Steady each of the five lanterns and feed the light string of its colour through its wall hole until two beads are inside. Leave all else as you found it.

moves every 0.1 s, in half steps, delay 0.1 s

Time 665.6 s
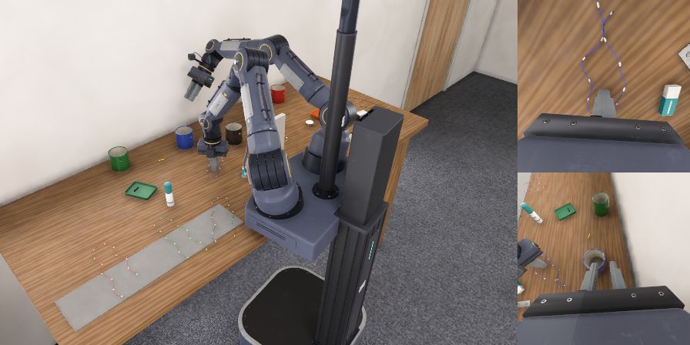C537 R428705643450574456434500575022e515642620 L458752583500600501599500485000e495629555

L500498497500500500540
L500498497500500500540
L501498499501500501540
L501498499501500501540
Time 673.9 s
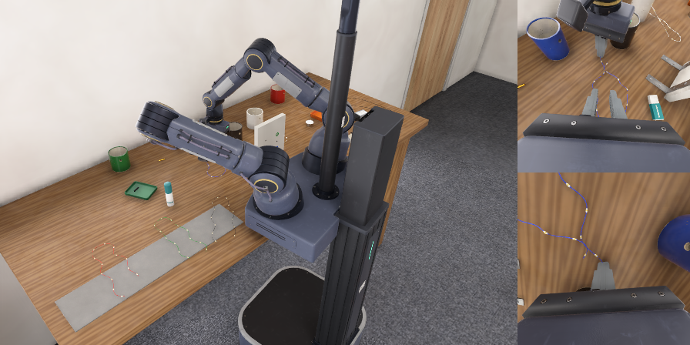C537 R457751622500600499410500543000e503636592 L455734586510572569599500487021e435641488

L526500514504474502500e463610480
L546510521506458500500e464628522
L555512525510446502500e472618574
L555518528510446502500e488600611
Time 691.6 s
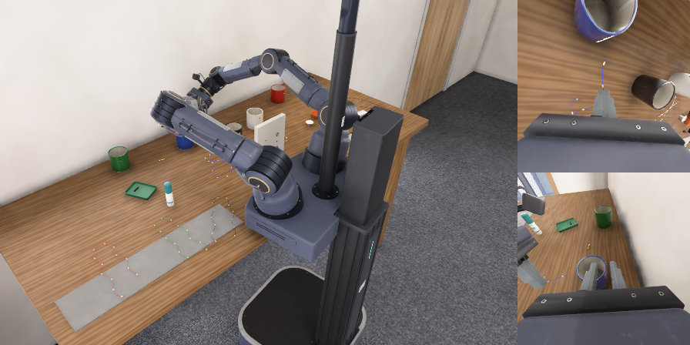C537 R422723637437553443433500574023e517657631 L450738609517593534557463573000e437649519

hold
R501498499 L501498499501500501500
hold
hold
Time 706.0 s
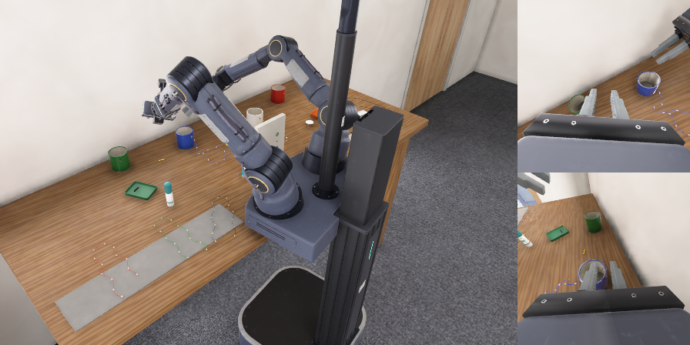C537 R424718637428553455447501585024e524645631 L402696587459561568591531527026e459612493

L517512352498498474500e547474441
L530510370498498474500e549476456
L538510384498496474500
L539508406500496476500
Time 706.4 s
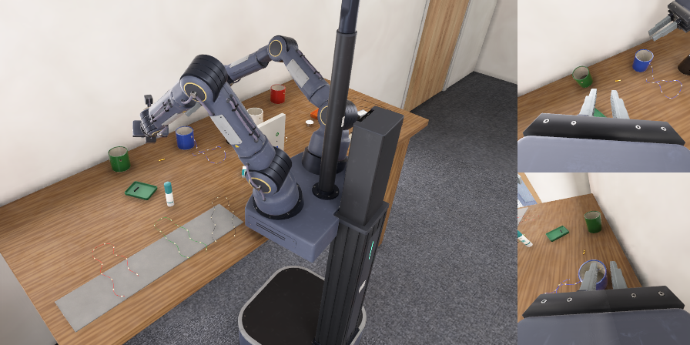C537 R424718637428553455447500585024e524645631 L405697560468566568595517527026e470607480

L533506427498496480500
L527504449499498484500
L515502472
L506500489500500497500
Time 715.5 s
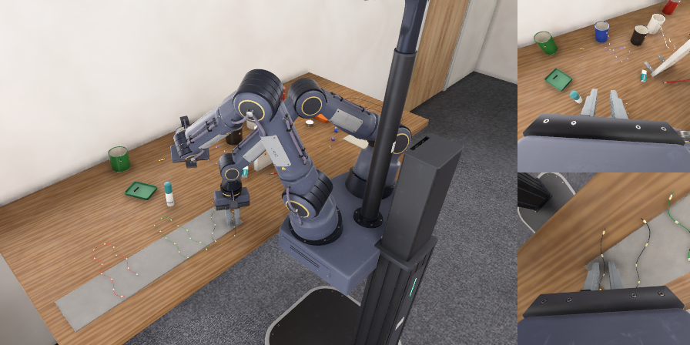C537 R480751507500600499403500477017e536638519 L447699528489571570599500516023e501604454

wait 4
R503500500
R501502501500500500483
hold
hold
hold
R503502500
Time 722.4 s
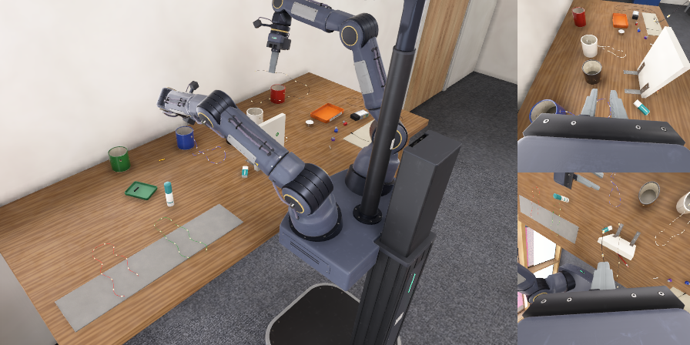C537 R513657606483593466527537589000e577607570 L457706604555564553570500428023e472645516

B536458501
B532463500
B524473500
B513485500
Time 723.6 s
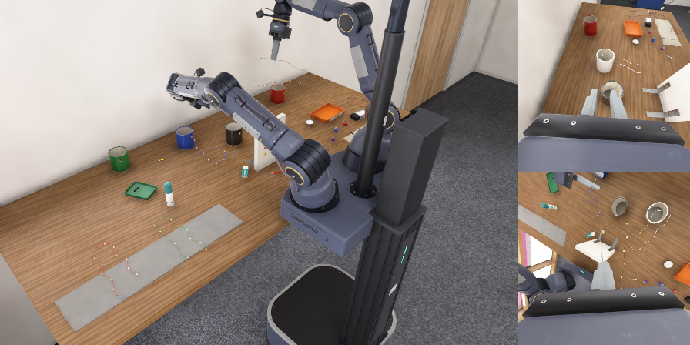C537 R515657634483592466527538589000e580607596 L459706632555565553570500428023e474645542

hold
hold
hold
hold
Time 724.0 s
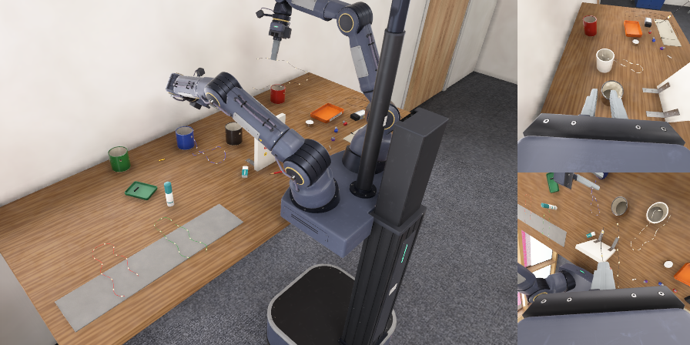C537 R515657633483592466527538589000e580607596 L459706632555565553570500428023e474645542

hold
hold
hold
hold
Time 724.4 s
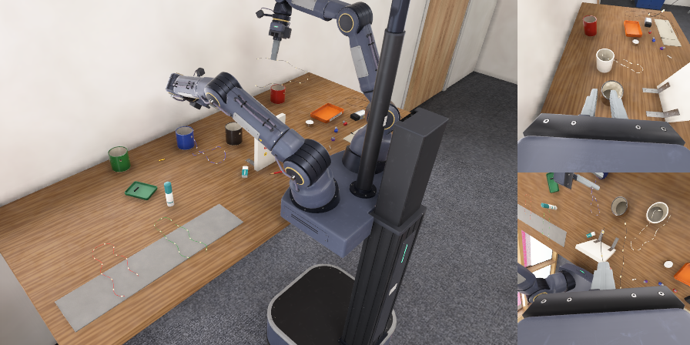C537 R515657633483592466527538589000e580607596 L459706632555565553570500428023e474645542

hold
hold
hold
hold
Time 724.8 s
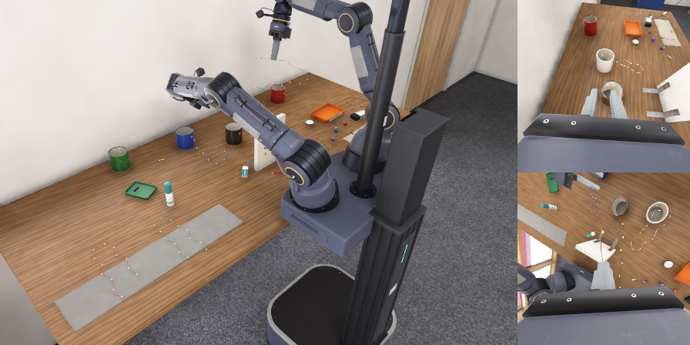C537 R515657633483592466527538589000e580607596 L459706632555565553570500428023e474645542

hold
hold
hold
hold
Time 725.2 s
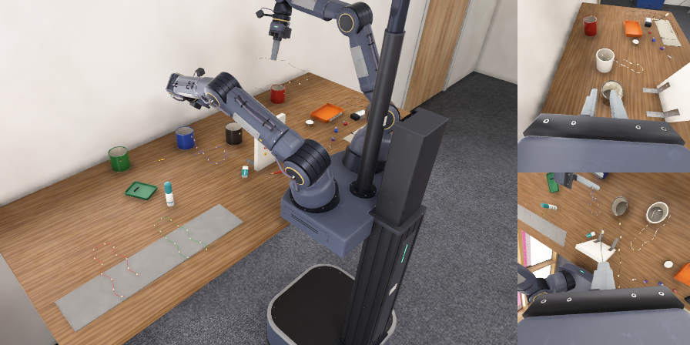C537 R515657633483592466527538589000e580607596 L459706632555565553570500428023e474645542

R503518500 L503500500
R503542500 L503504500
R504574502 L504508502
R506598503 L507510502
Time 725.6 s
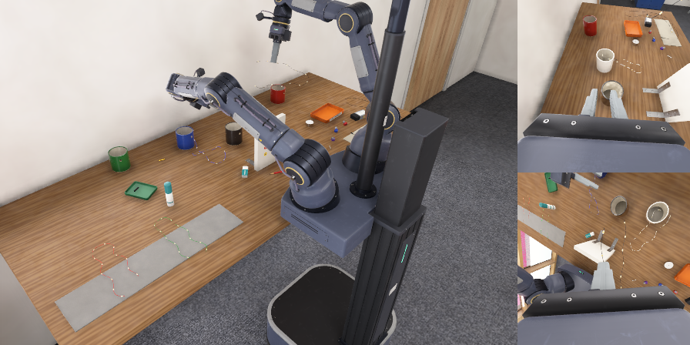C537 R515662634483592466527538589000e580607596 L459707632555565553570500428023e474645542

R507616505 L508512503
R505626506 L507514505
R504630504 L508518506
R503626503 L508520506
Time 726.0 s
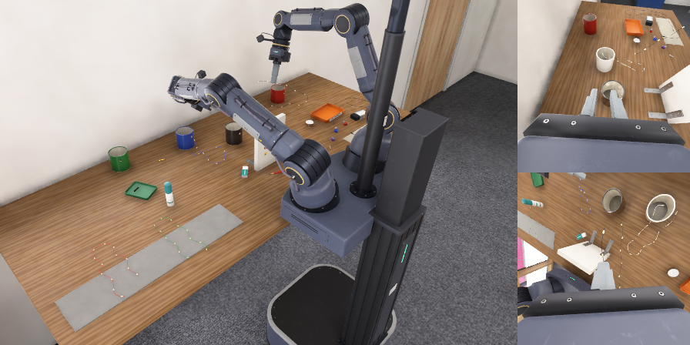C537 R516685635483592466527538589000e577609599 L460710633555565553570500428023e474646543

R501610499 L511524506
R500592494 L511524506
R496584490 L512526508
R493574490 L511524509
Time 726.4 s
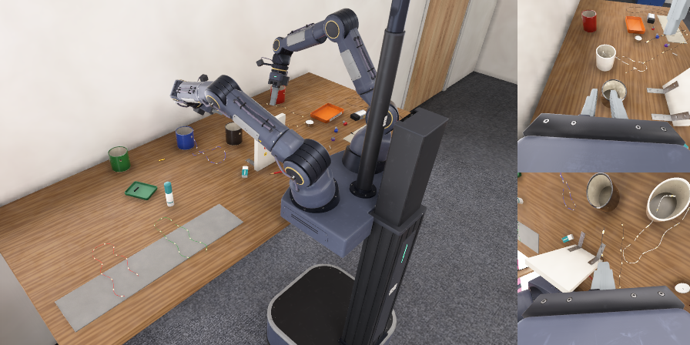C537 R516709635483592466527538589000e570614603 L461715634555565553570500428023e474649544

R489572485 L510524508
R488568481 L508520506
R481558474 L508518503
R476548468 L508516503
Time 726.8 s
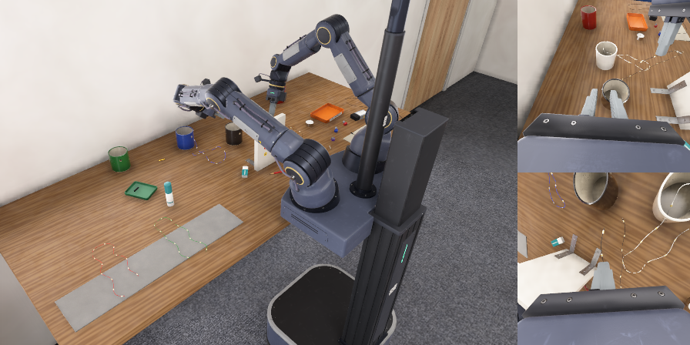C537 R513725632483592466527538589000e563620606 L463720636555565553570500428023e474651546

R472540460 L507512505
R471532459 L506508503
R475526463 L504506502
R482522471 L504506499
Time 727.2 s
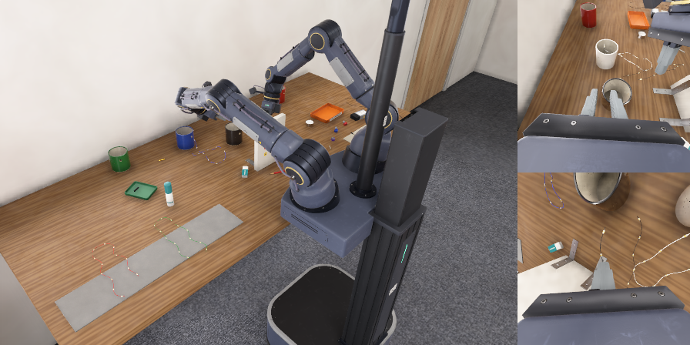C537 R508734625483592466527538589000e558624605 L464723638555565553570500428023e474653547

R491514481
hold
hold
hold
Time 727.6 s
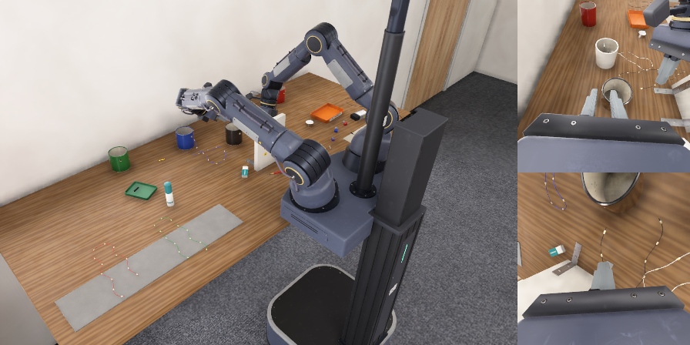C537 R505737621483592466527538589000e555626603 L464724638555565553570500428023e474654547

hold
hold
R501498501
hold
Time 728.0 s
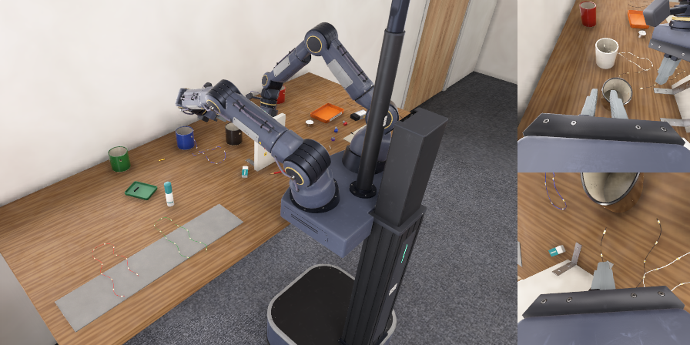C537 R505737621483592466527538589000e555626603 L464724638555565553570500428023e474654547

hold
hold
R493498498500502500500 L512508510500502500500
R485498498 L524518521500504500500
R480500496500504500500 L531530528500506500500
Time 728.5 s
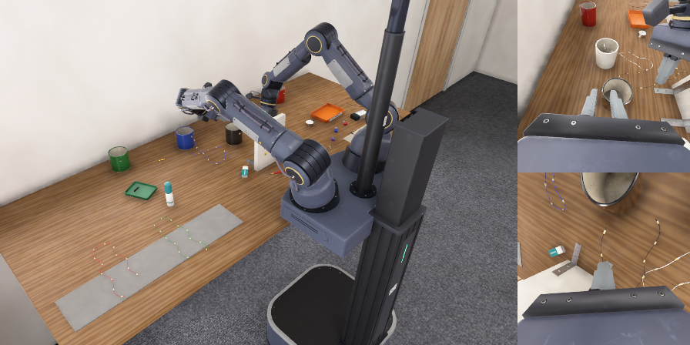C537 R504737621482592466527538589000e555626603 L465724638555565553569500428023e474654548

R479498495 L529534525500506500500
R479498495501504501500 L520534517
R482498495 L511528506
R489498497500502500500 L504516502
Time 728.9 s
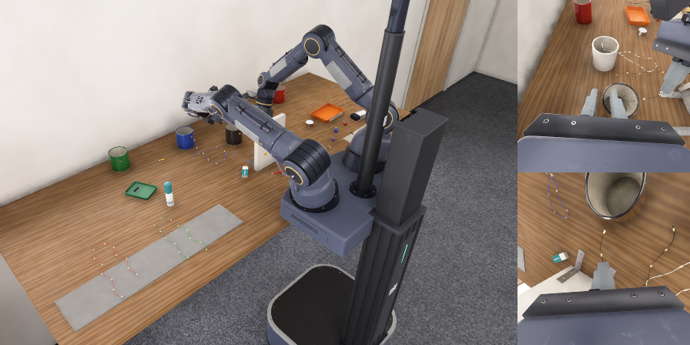C537 R500737621482592467529537588000e553628602 L470731644557565551567500425023e476661553

hold
L501500499
L503498497500500500483
hold
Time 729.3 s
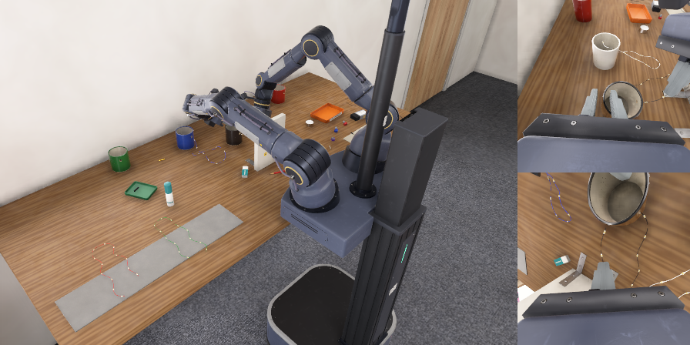C537 R498737620481592467530538588000e552628602 L471734644557564551567500425023e476663554

hold
hold
hold
hold
hold
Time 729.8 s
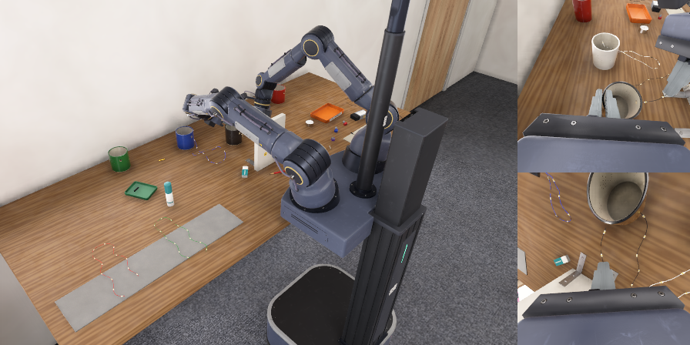C537 R498737620481592467530538588000e552628602 L471734644557564551567500425006e476663554

hold
L501500499500500500497
hold
hold
L501500499500500500505
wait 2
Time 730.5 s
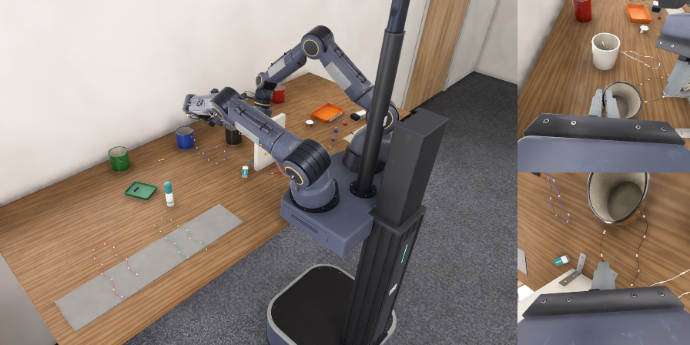C537 R498737620481592467530538588000e552628602 L470734644557564551567500425005e476663554

R501500501
R500500503
R496498504
R493498507
R490500509
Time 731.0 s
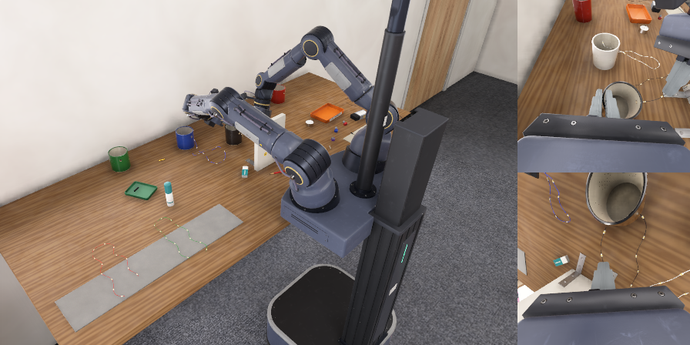C537 R498737621481592467530538588000e552629602 L470734644557564551567500425005e476663554

R490502509
R487502509500504500500
R485504508500508500500
R484504506501512501500
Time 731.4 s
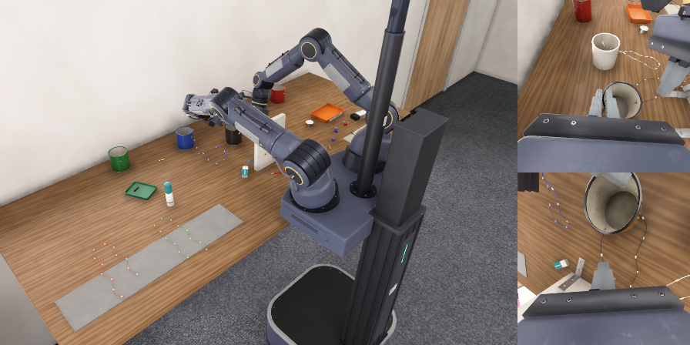C537 R495737623481592467530538588000e550631603 L470734644557564551567500425005e476663554

R488504505501512501500
R493502504
R497500500500502500500
hold
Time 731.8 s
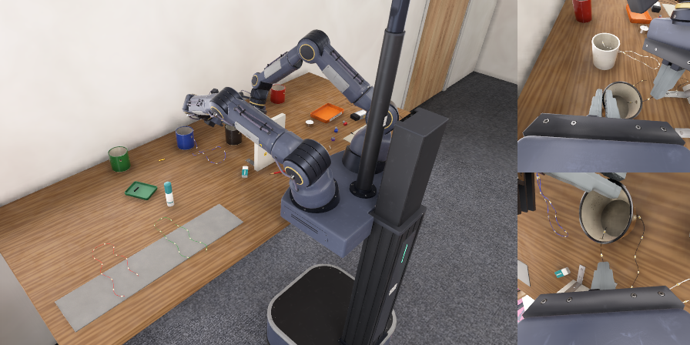C537 R492738625479593469537537585000e549632603 L470734644557564551567500425006e476663554

hold
R496500501500504500500
R488500505500508500500
R483502508501512501500
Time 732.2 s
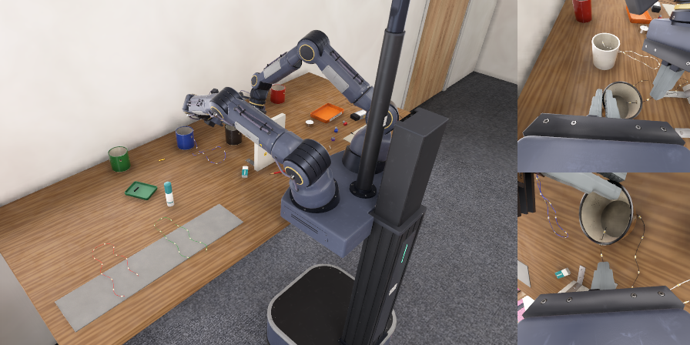C537 R492739625478593469538537585000e549633603 L470734644557564551567500425006e476663554

R481500506501516504500
R478500509505516509500
R478498509507512510500
R483498508507506510500
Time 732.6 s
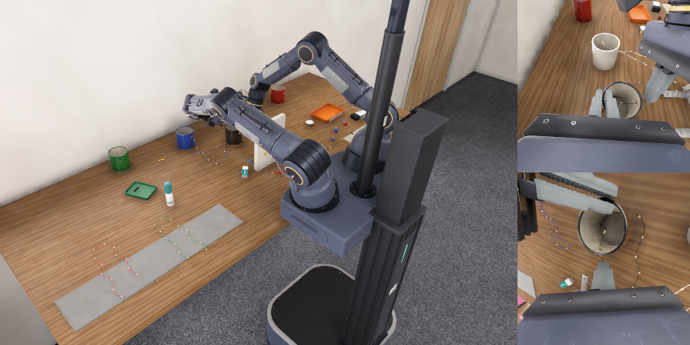C537 R487739626473592473545537581000e548633603 L470734644557564551567500425006e476663554

R486496505505504509526
hold
R499498501503500503500
hold
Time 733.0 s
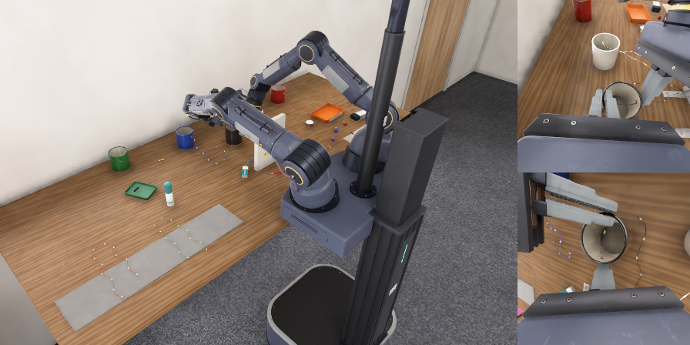C537 R484739628467592477546537581000e548633602 L470734644557564551567500425006e476663554

hold
hold
R503498497500502500500
R507498496500510500500
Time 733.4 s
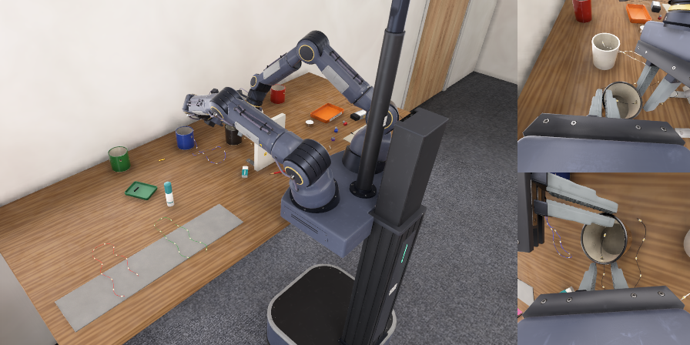C537 R484739628466591478546537581026e549633603 L470734644557564551567500425006e476663554

R513500494500520500500
R517500492500526500500
R517500492500530500500
R516500491500528500500
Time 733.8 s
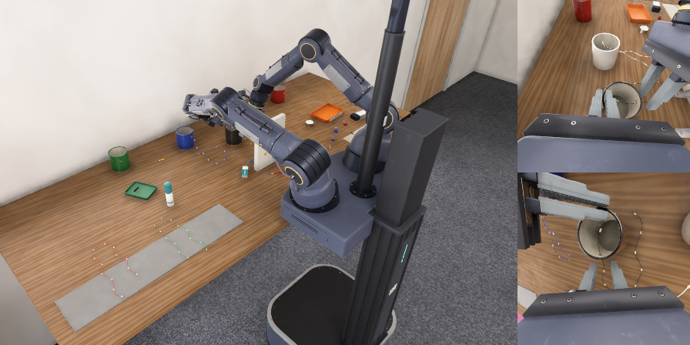C537 R486739627464591482555537575026e550630601 L470734644557564551567500425006e476663554

R515500492500524500500
R510500496500516500500
hold
hold
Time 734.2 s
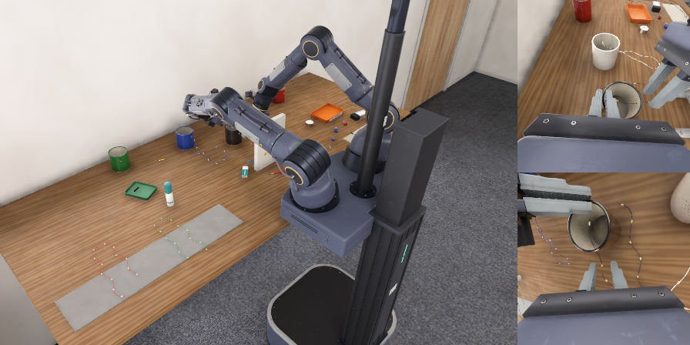C537 R488739626461591488567537564026e551627598 L470734644557564551567500425006e476663554

R499504496
R496510493
R493512493
R495510494
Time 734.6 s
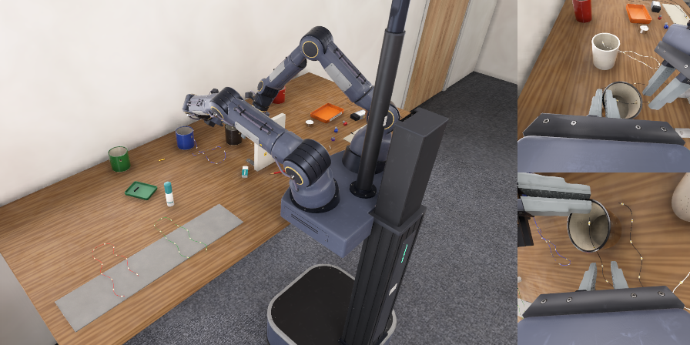C537 R488740625461591488567537564026e550628598 L470734644557564551567500425006e476663554

R499506496
hold
hold
R501498499500500500474
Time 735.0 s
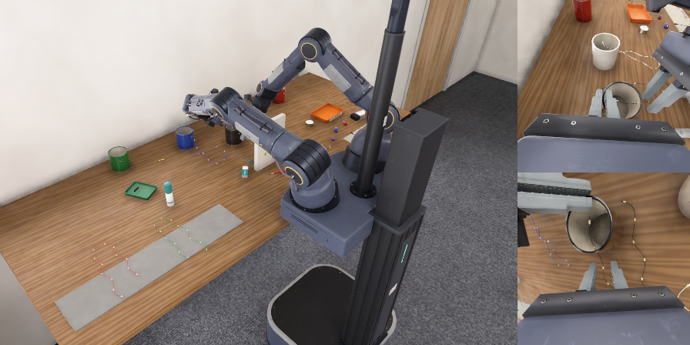C537 R487742625461591488567537564026e549629598 L470734644557564551567500425006e476663554

hold
hold
hold
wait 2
R500498500
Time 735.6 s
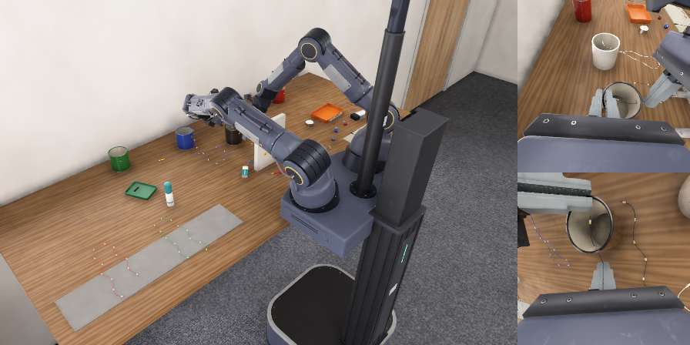C537 R487742625461591488567537564000e549629598 L470734644557564551567500425006e476663554

R496496504
R491494508
R488494511
R490494509
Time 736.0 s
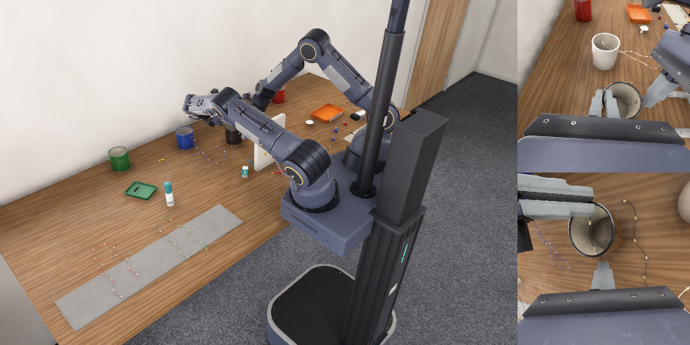C537 R486741626461591488567537564000e549629598 L470734644557564551567500425006e476663554

R493496507
hold
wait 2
L501500499501500501510
L501500501501500501509
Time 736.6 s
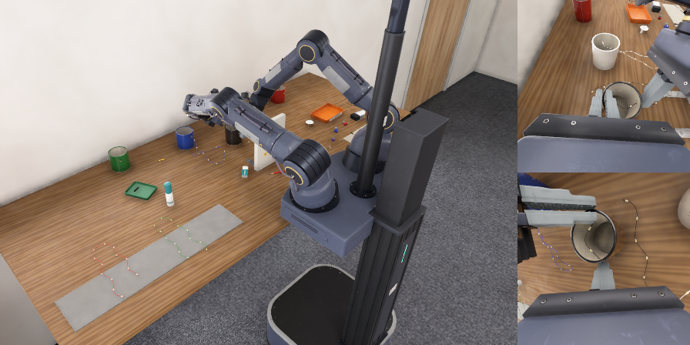C537 R484741627461591488567537564000e548630597 L470734644557564551567500425006e476663554

hold
R501498499500500500526 L501498499
L497490494
L493484490
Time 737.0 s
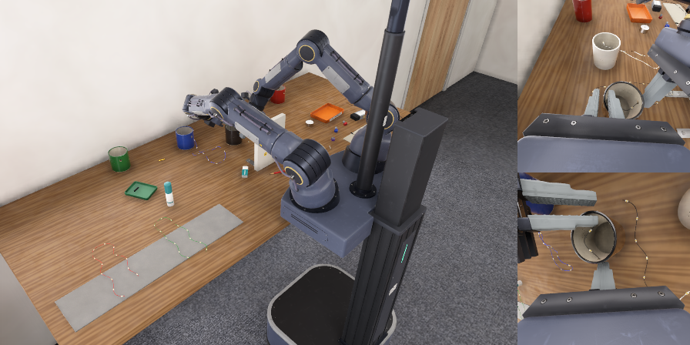C537 R484741627461591488567537564000e548630597 L470734644557564551567500425015e476663554

L488478487
R504496499 L485470484500500500505
R510486499 L485460481
R516472497 L487454482500500500508
